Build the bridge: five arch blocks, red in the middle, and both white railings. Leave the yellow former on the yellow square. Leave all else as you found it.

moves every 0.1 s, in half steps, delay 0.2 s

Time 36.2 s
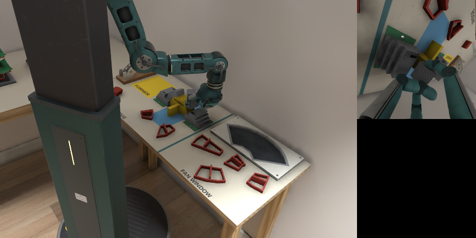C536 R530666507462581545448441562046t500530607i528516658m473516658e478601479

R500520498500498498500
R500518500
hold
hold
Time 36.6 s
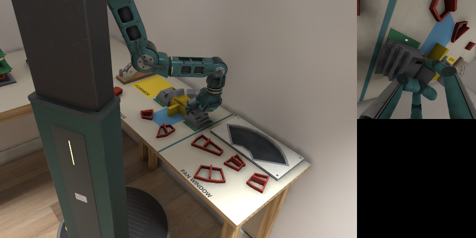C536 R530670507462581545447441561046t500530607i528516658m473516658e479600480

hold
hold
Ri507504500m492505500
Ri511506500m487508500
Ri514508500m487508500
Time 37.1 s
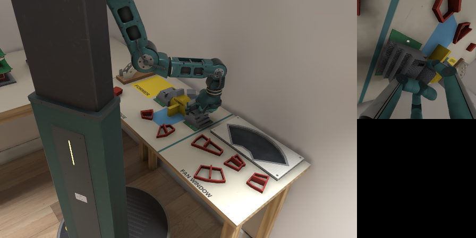C536 R530672507462581545447441561046t500530607i528516658m473516658e480600480

Ri507504499m492505499
Ri501501497m499501497
Ri499500497m500500497
Ri499499497m502499497
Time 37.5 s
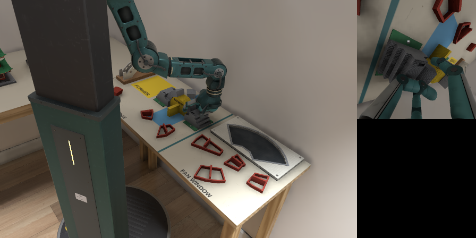C536 R530672507462581545447441561064t500530607i540523658m460523657e480600480

Ri498499498m502499498
Ri498499498m502499498
hold
hold
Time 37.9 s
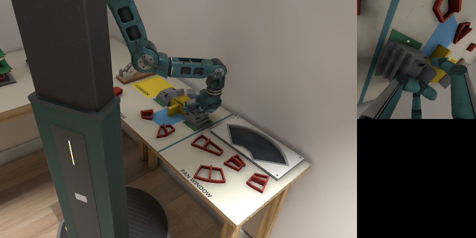C536 R530672507462581545447441561060t500530607i537521653m463521653e480600480

R500476500
R500450506498498498500
R500430528491486491500
R498428556483472483500
R500448582476460474500
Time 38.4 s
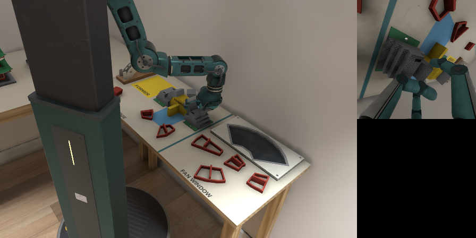C536 R531667507462582544446442561059t500530607i536521653m463521653e478601480

R501476598474452468500
R499494604475448464500
R497498602479448459500
R497498600485448457500
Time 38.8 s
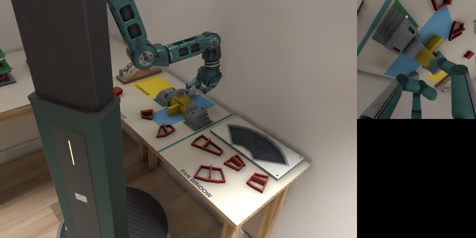C536 R531657521469593522424462552059t500530607i536521653m463521653e477600487

R497502598489448457500
R497516592493450456500
R496530584495456460500
R498542556498470474500
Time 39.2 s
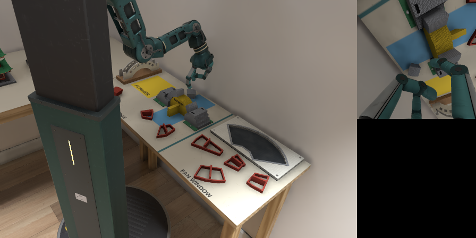C536 R531657541493600501403493522059t500530607i536521653m463521653e473599496

R500546528501484486500
R500532506
hold
hold
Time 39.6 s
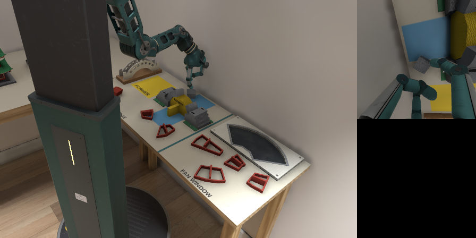C536 R531664554514599499401514499059t500530607i536521653m463521653e470599500

R500500498
hold
hold
hold
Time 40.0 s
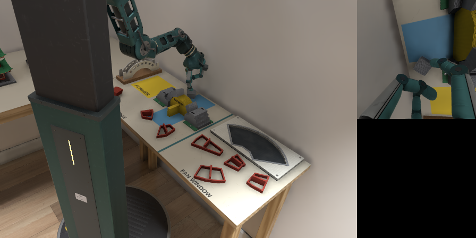C536 R531666553514599500401514499059t500530607i536521653m463521653e469599500

R502516500
R502532502
R502540502
R502538502
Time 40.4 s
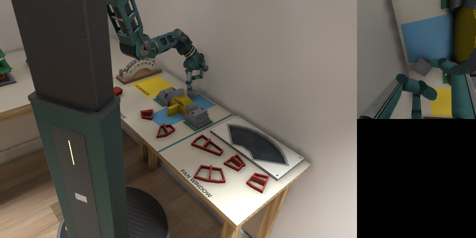C536 R532668553514599500401514499059t500530607i536521653m463521653e470599500

R502536500
R502530500
R500518500
hold
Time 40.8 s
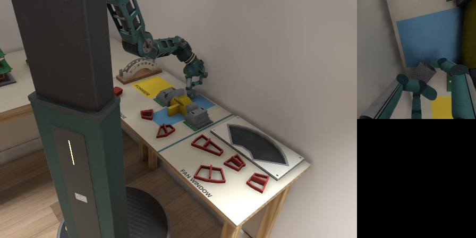C536 R532676554514599500401514499059t500530607i536521653m463521653e471598502

hold
hold
Ri491495500m510495500
Ri492496503m508496503
Ri492496503m508496503
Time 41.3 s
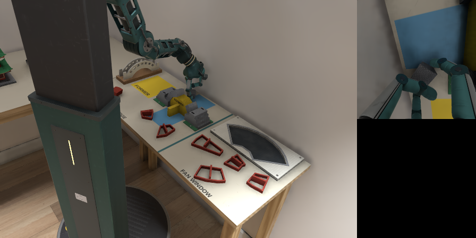C536 R532677554514599500401514499059t500530607i536521653m463521653e472597503

Ri492495502m508495502
Ri489494500m511494500
Ri488493499m512493499
Ri486492498m513492498
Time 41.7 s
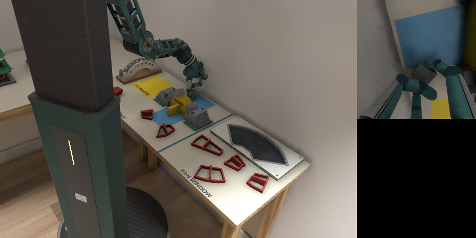C536 R532677554514599500401514499048t500530607i529517656m471517656e472597503

hold
hold
hold
hold
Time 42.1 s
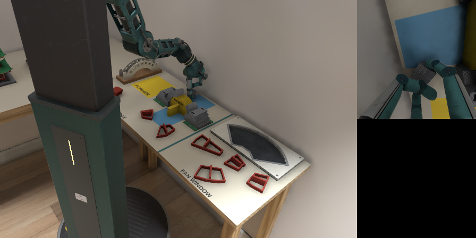C536 R532677554514599500401514499046t500530607i528516658m472516658e472597503

R500484500500502500500
R504464496500504502500
R513450481501518512500
R519448463502534522500
R518454447506546528500
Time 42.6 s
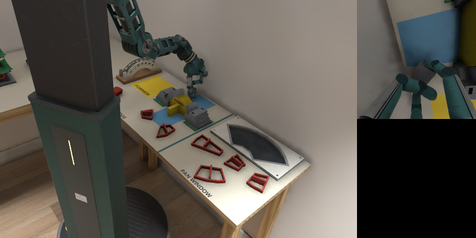C536 R532672553513599500401513501046t500530607i527516658m472516658e471598502

R513462435508550529500
R505466423508552529500
R494466414510552529500
R481468405512552527500
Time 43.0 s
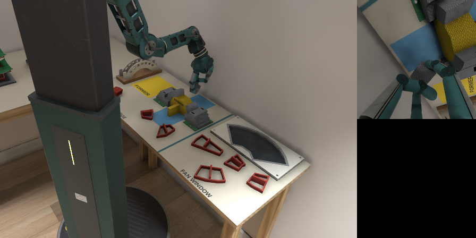C536 R535663542494600504406493533046t500530607i527516658m472516658e475598499

R473468400514550527500
R467472404516544523500
R468480414513538519500
R476500440509526511500
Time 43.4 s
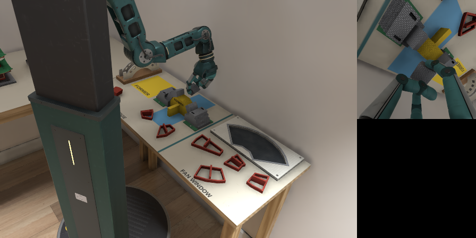C536 R530656523479596519427472562046t500530607i527516658m472516658e474601489

R485516465505516508500
R493518486
hold
hold
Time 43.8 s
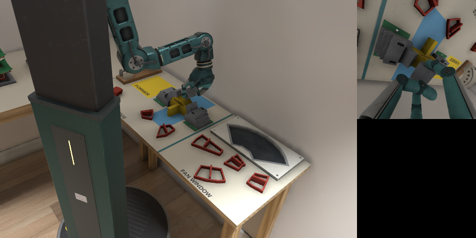C536 R526657512476593529441462571046t500530607i527516658m472516658e469603482

hold
hold
hold
R500510500
R500522500500500498500
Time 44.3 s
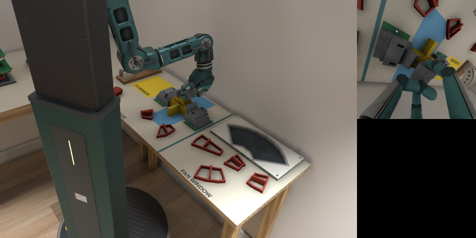C536 R526657512476593529441462571046t500530607i527516658m472516658e469603482

R500526498
R500522498
R500518500
R500516500
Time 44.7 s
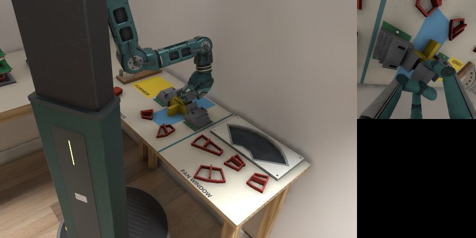C536 R526661512476593528440463571046t500530607i527516658m472516658e468603482

R500510500
hold
hold
Ri511506499m490506499
